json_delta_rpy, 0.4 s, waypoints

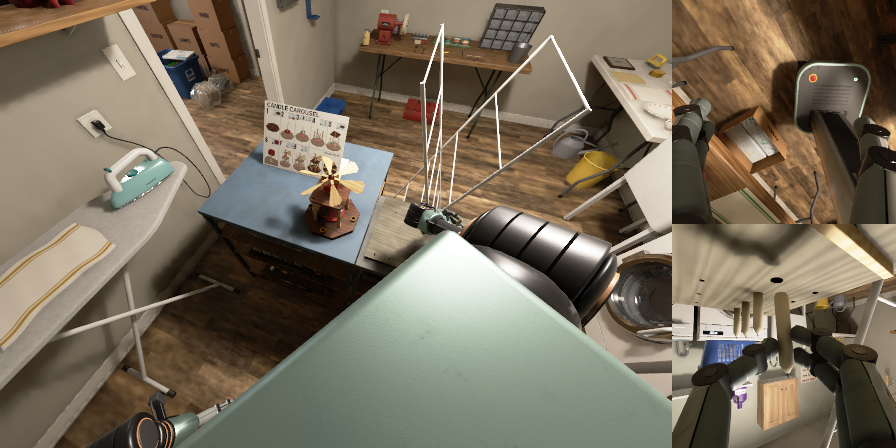R 214 -715 898, -35 -81 -48, 92 -38 -4, 9, tips 0 -13 146, 12 14 147, -12 13 147. L 225 255 925, 0 4 -100, -3 -100 -4, 126, tips 0 75 145, 12 -74 147, -12 -74 147. Base. Camera 108 -46 1598, 45 -35 -82, -61 -79 0

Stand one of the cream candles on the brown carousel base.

{"right": {"position": {"x": 66.6, "y": 92.3, "z": 3.5}, "rotation": {"roll": 6.3, "pitch": 1.4, "yaw": 24.2}, "grip": 0.00, "thumb": {"thumb_x": 0.0, "thumb_y": 4.2, "thumb_z": -1.5}, "index": {"index_x": 0.0, "index_y": -2.1, "index_z": -0.7}, "middle": {"middle_x": 0.0, "middle_y": -3.6, "middle_z": -1.0}}, "left": {"position": {"x": 0.0, "y": 0.4, "z": -0.1}, "rotation": {"roll": -0.1, "pitch": 0.0, "yaw": 0.0}}}
